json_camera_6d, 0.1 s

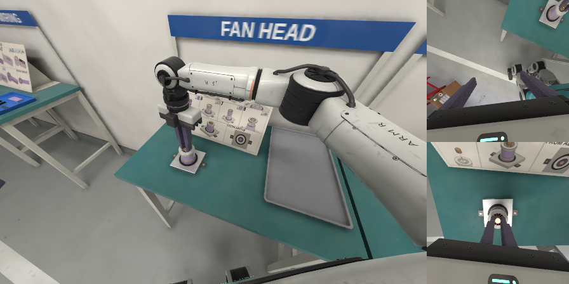R -101 15 527, 0 71 71, 87 35 -35, 16. L -391 71 195, 0 71 71, 99 -12 12, 128. Base. Head -10 45. Camera 1272, 0 -71 -71
{"right": {"position": [-0.101, 0.015, 0.527], "rotation": [0.497, -0.612, 0.615, 0.868, 0.352, -0.350], "gripper": 0.016}, "left": {"position": [-0.391, 0.071, 0.195], "rotation": [-0.172, -0.696, 0.697, 0.985, -0.122, 0.122], "gripper": 0.128}, "base": [0.000, 0.000, 0.000], "head": [-0.173, 0.785]}

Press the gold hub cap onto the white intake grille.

{"right": {"position": [-0.101, 0.014, 0.526], "rotation": [0.497, -0.612, 0.615, 0.868, 0.352, -0.351], "gripper": 0.000}, "left": {"position": [-0.391, 0.070, 0.194], "rotation": [-0.172, -0.696, 0.697, 0.985, -0.122, 0.122], "gripper": 0.128}, "base": [0.000, 0.000, 0.000], "head": [-0.173, 0.785]}
